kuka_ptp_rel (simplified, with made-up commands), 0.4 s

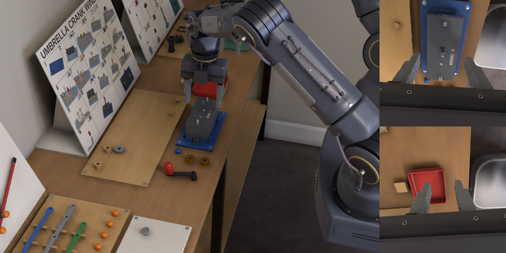R joints 19 32 5 89 -27 56 -91, 493 -353 110, 0 0 -100, -100 -3 0, 38. L joints -28 63 12 69 -31 64 -36, 499 -102 90, 0 0 -100, -100 -4 0, 72. Torso joints 464. Base. Camera 147 1218 1010, 23 -77 -59, -96 -29 1

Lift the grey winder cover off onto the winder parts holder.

L: PTP_REL {A1 0.59, A2 3.39, A3 -1.06, A4 0.55, A5 -0.98, A6 -4.08, A7 0.63}
